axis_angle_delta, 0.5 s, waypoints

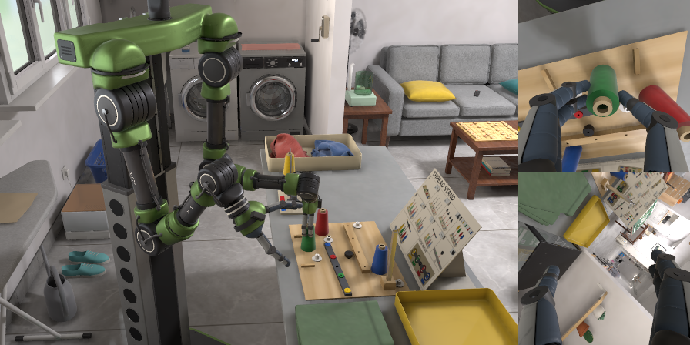R 540 -170 1230, 62 61 -49, -20 73 65, 126, tips 0 -75 146, 12 74 147, -12 74 147. L 364 352 888, 0 0 -100, -28 96 0, 37, tips 0 28 145, 12 -27 146, -12 -27 146. Base. Camera 1007 -1124 1932, -45 77 -45, 87 50 0

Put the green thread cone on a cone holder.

right position: 0.0 0.1 0.0; index: 0.0 0.0 0.0; middle: 0.0 0.0 0.0
left position: 0.0 0.0 0.8; rotation: 0.41 0.18 0.89 0.3; gripper: 2.1; thumb: 0.0 -1.2 -0.3; index: 0.0 1.1 -0.2; middle: 0.0 0.9 -0.3
base: 0.0 0.0 0.0
